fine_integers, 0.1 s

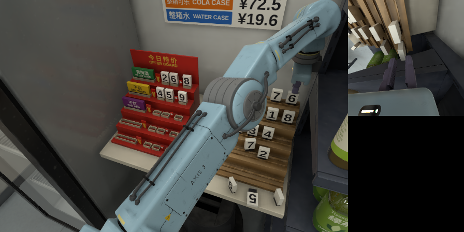R 728 -240 231, 2 -1 -100, 100 0 2, 20. Base. Camera 78 -176 678, 63 36 -69, 41 -91 -11
72826,-24021,23140,22000,22094,86,2003,0,0,0

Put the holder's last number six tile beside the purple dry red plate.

72837,-23960,23128,22003,22090,93,2003,0,-5,0
